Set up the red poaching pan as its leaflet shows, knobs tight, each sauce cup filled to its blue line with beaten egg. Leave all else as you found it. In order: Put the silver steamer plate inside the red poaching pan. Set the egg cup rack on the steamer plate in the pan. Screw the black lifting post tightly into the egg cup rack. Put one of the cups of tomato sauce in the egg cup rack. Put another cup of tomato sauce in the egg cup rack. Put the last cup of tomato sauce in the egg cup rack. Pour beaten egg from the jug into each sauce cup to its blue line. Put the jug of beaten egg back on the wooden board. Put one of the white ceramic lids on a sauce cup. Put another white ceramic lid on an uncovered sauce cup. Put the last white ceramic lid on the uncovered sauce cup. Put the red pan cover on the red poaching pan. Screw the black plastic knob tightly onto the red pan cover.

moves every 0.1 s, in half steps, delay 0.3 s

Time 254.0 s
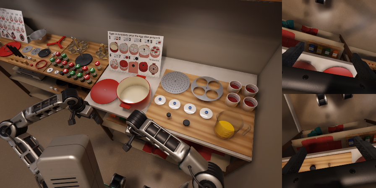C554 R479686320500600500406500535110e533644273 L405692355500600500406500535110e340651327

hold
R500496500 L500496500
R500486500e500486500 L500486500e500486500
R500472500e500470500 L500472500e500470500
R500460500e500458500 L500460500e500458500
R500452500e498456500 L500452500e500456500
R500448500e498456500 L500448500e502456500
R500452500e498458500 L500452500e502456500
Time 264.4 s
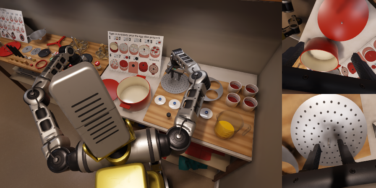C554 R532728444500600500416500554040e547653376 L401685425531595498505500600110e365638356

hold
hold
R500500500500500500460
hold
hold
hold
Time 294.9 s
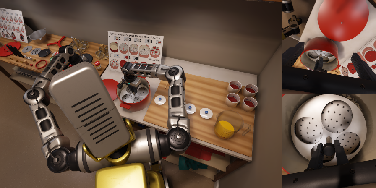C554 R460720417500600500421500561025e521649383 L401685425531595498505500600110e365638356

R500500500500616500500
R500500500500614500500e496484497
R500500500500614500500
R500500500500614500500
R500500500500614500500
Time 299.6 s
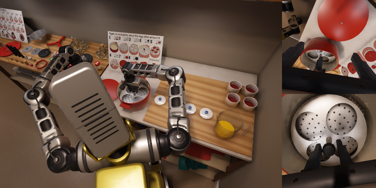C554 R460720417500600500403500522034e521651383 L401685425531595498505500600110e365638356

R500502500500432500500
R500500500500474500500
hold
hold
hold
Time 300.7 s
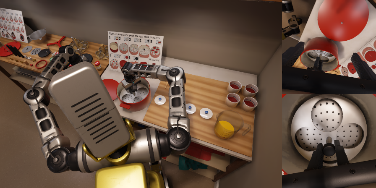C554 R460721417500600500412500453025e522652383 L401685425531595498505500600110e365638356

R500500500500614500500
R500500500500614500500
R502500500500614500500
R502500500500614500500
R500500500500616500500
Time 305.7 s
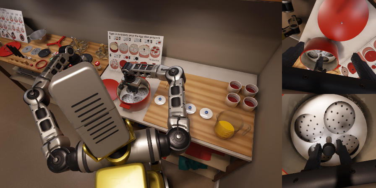C554 R460721418500600500405500533034e521650383 L401685424531595498505500600110e365638356

R500500498500394500500
R500500500500432500500
R500500500500474500500
hold
hold
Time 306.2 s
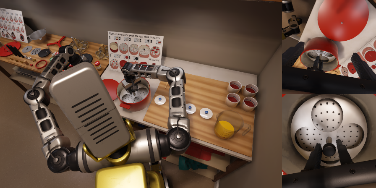C554 R460721417500600500421500439034e522652383 L401685425531595498505500600110e365638356

R500500500500548500466
R500500500500594500500
R500500500500612500500e494488501
R500500500500614500500
R500500500500614500500
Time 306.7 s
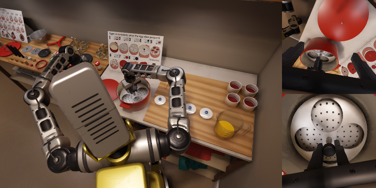C554 R460721417500600500411500454025e522652383 L401685425531595498505500600110e365638356

R500500500500614500500
R500500500500614500500
R500500500500616500500
R500500500500616500500
R500500500500614500500e494484499
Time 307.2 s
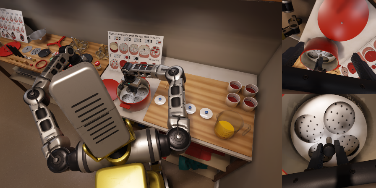C554 R460721417500600500415500553025e521650383 L401685425531595498505500600110e365638356

R502500500500614500500
R502500500500614500500
R502500500500614500500
R500500500500614500500
R500500500500616500500
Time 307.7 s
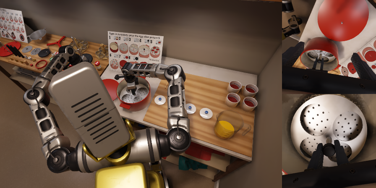C554 R460721417500600500493500600025e520647383 L401685424531595498505500600110e365638356

R500500500500616500500
R500500500500614500500
R500500500500614500500e492486499
R500500500500614500500
R500500500500614500500
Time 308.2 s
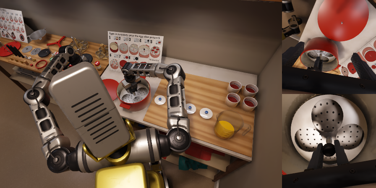C554 R460721417500600500588500547025e520645383 L401685425531595498505500600110e365638356

R500500500500614500500
R500500500500614500500e488482498
R500500500500614500500
R498500500500614500500
R498500500500614500500
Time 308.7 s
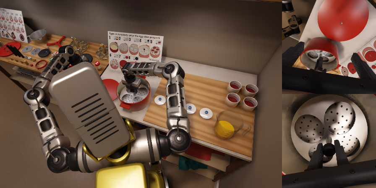C554 R460721417500600500590500457025e518642382 L401685424531595498505500600110e365638356

R500500500500608500500
R500500500500568500500
R500500500500526500500
hold
hold
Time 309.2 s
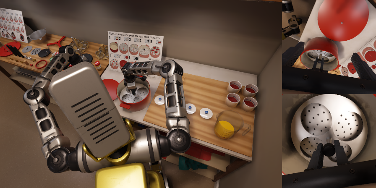C554 R460721417500600500503500400025e516638381 L401685424531595498505500600110e365638356

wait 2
R500500500500456500510
R500500500500412500509
R500500500500394500500
R500502500500394500500
R500500500500394500500
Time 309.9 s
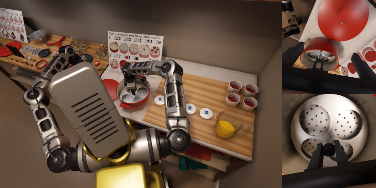C554 R460721417500600500509500400033e516638381 L401685424531595498505500600110e365638356

R500500500500394500500
R500500500500392500500e504508501
R502502500500392500500
R500500500500394500500
R500500500500394500500
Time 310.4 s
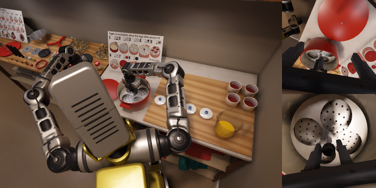C554 R460721417500600500587500451034e518642382 L401685425531595498505500600110e365638356

R500500502500392500500
R500500500500392500500
R500500500500394500500
R500500500500394500500
R500500500500394500500e502504500
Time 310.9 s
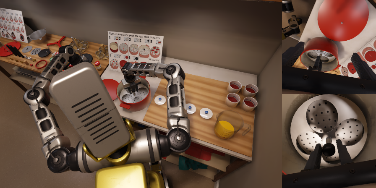C554 R460721417500600500589500546034e519645382 L401685425531595498505500600110e365638356

R500502500500392500500
R500500500500392500500
R500500500500394500500
R500500500500394500500
R500500500498392500500
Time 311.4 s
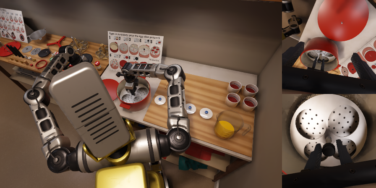C554 R460721417500600500522500598034e520647383 L401685425531595498505500600110e365638356

R500500500498392500500
R500500500500394500500e498502502
R500500500500394500500
R500500500500400500500
R500500500500436500500
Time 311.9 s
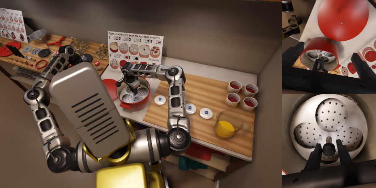C554 R460721417500600500424500565034e521650383 L401685425531595498505500600110e365638356

R500500500500476500500
hold
hold
hold
hold
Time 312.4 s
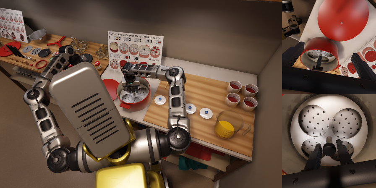C554 R460721418500600500400500504034e521651383 L401685425531595498505500600110e365638356

hold
R498500498
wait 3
R500500500500520500466
R500500500500558500500
R500502500500586500500
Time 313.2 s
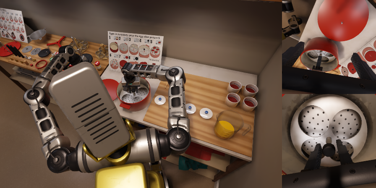C554 R460721417500600500400500504034e521651383 L401685425531595498505500600110e365638356

R500506500500596500500
R500510500500598500500
R500516500500598500500
R500516500500598500500
R500516500500598500500
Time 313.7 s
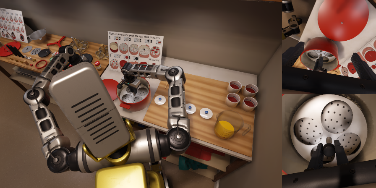C554 R460721417500600500416500554025e521651383 L401685424531595498505500600110e365638356

R502516500500596500500
R502516500500596500500
R502516500500598500500
R500514500500598500500
R500516498500598500500
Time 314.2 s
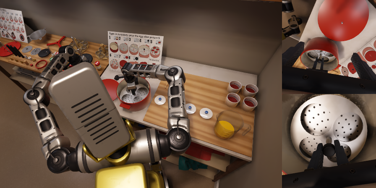C554 R459721417500600500498500600025e521650383 L401685424531595498505500600110e365638356

R500516498500596500500
R500516498498596500500
R500516498498598500500
R500516498498598500500
R500516498500596500500
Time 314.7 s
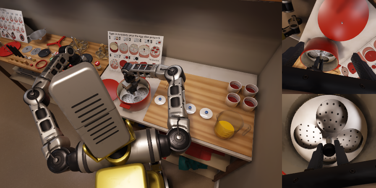C554 R459721418500600501577500564025e520649383 L401685424531595498505500600110e365638356

R500516498500596500500
R500514498498598502500
R500516498498598502500
R500516498498596500500
R500516498500596500500
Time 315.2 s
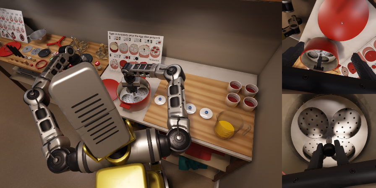C554 R460721418500600501598500481025e520647383 L401685424531595498505500600110e365638356

R500516498500598500500
R498516498498598500500
R498516498498598500500
R500514500498588500500
R500514500498554500500
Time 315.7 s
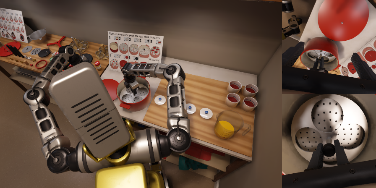C554 R460721417500600501547501412025e519645382 L401685424531595498505500600110e365638356

hold
R500512500500506500500
hold
hold
R500502502500500500500
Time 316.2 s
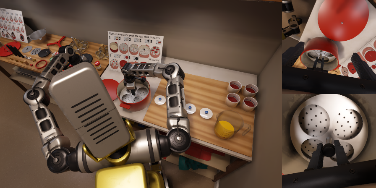C554 R460722417500600500499500400025e518644382 L401685424531595498505500600110e365638356

hold
hold
hold
R500506500498454500510
R500510498498408500509
R502510498500386500500
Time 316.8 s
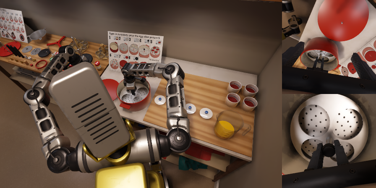C554 R459722417500600501498501400025e518644382 L401685424531595498505500600110e365638356

R502504500500386500500
R500500500500386500500
R500500500500386500500
R500500500500386500500
R500500500500386500500
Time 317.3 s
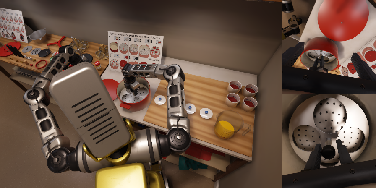C554 R460723417500600500566500425034e519647383 L401685424531595498505500600110e365638356

R500500500500386500500
R500500500500386500500
R500500500500386500500e498502502
R500500500500394500500
R500500500500432500500
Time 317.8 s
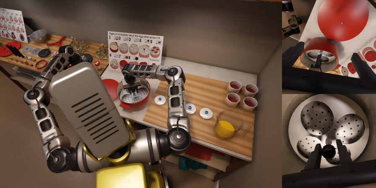C554 R460723417500600500598500519034e521650383 L401685425531595498505500600110e365638356

hold
R500502500500496500500
hold
R500500500500506500466
R500500500500538500500
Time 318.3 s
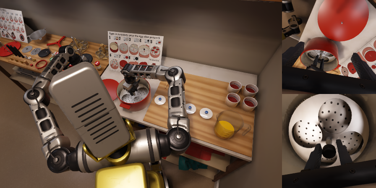C554 R460723417500600500562500579034e521651383 L401685425531595498505500600110e365638356

R500500500500574500500
R500504500500592500500
R500508500500596500500
R500512500500580500500
R500512500498544500500
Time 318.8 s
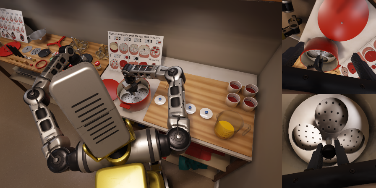C554 R460723417500600500585500553026e521651383 L401685424531595498505500600110e365638356

R500510500498514500500
hold
hold
R500500500500500500525
hold
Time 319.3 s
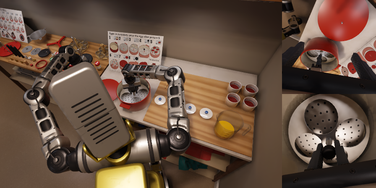C554 R460724417500600500599500511025e520650383 L401685424531595498505500600110e365638356

hold
hold
R500488500
R500462500
R511434498500498500500
R529416495500492500500
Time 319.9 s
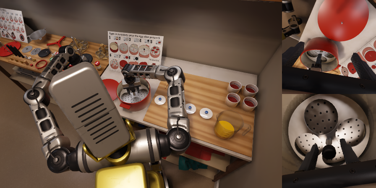C554 R460724417500600500599500511050e520650383 L401685424531595498505500600110e365638356

R554420492500482500500
R581444489498472500500
R603472484498466500500
R611492484500462500500
R611500484500462500500
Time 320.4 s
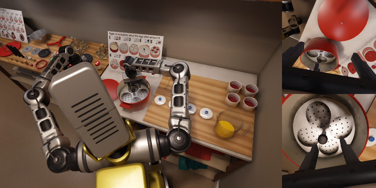C554 R465707416500600501598500518050e528642381 L401685424531595498505500600110e365638356

R611502484498462500500
R613502484498462500540e585504446
R613504484500462500500
R611504482500462500500
R611506482498462498500
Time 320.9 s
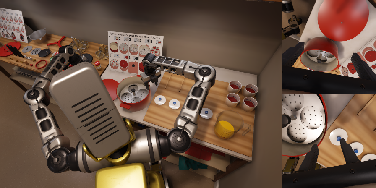C554 R491704413500600500589500546050e553642371 L401685424531595498505500600110e365638356

R611508484498462498500
R611508484500462500500
R613508484500460500500
R613508484500460500500
R611508484498462498500
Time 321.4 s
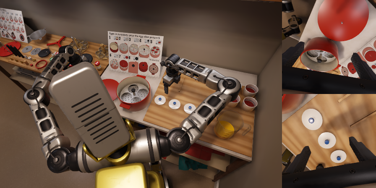C554 R524705408500600500565500576090e572646355 L401685425531595498505500600110e365638356

R611508484498462498500
R611508484500462500500
R613508482500462500500
R611508484500462500500
R611508484500460498500
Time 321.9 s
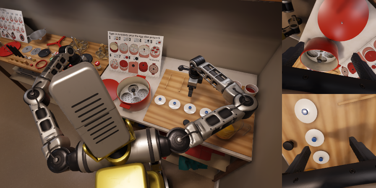C554 R553707404500600500534500594090e583652338 L401685424531595498505500600110e365638356

R611508484500460498500
R611508484500462500500
R611508484500462500500
R611508484500462498500
R602506486500464498500
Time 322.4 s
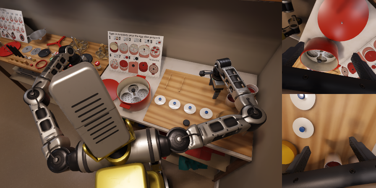C554 R580709400500600500503500600090e587656327 L401685425531595498505500600110e365638356

R583504489500470498500
R556504494500480498500
R525502498500490498500
R506500501
hold
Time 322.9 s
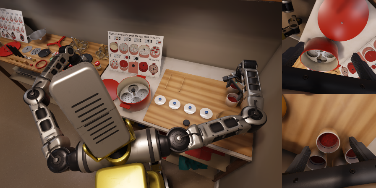C554 R610711395499600500468500595090e587656327 L401685425531595498505500600110e365638356

hold
R500528502
R500556502
R500568500
R500564500
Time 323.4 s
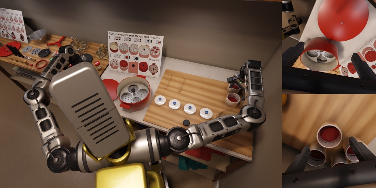C554 R614712395500600500464500593090e587656328 L401685424531595498505500600110e365638356

R500550500
R500534500
R500516500
hold
hold
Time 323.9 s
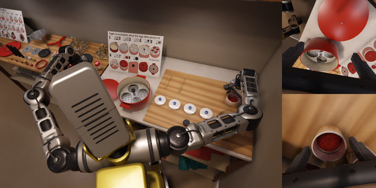C554 R614727395500600500464500593090e586658330 L401685425531595498505500600110e365638356

R500498500500500500460
R500500500500500500460
R500500500500500500460
R500500500500500500490
R500500500500500500490
R500500500500500500490
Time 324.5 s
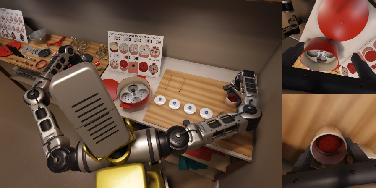C554 R614728395500600500464500593073e586658330 L401685425531595498505500600110e365638356

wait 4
R500468500
R498434502
R487406502502498500500
R475398502500494500500
R453404502500486502500
R428422505500480502500
R406448505500474500500
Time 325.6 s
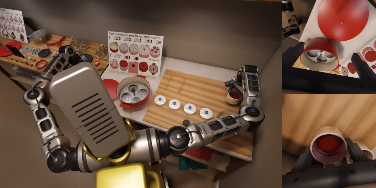C554 R613717395500600500464500593073e587657328 L401685425531595498505500600110e365638356

R391472506500472500500
R385488505498470500500
R385498505498470502500
R385500507500468502500
R383502507500468502500
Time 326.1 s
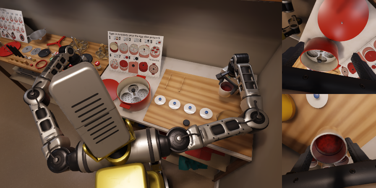C554 R593699396501600501447500585073e587656325 L401685424531595498505500600110e365638356

R383500507500470502500
R383500507500470502500e487484540 Le500500500
R385500507500470502500
R387498508500470500500
R385500505500470500500
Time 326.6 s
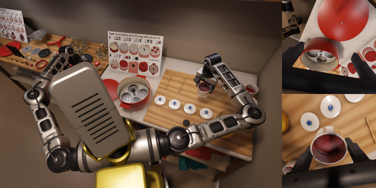C554 R563699398501600500426500567073e586655330 L401685425531595498505500600110e365638356

R385500505500468502500
R385500505500468502500
R387500508500470500500e453476569
R387498508500470500500
R387498506500470500500
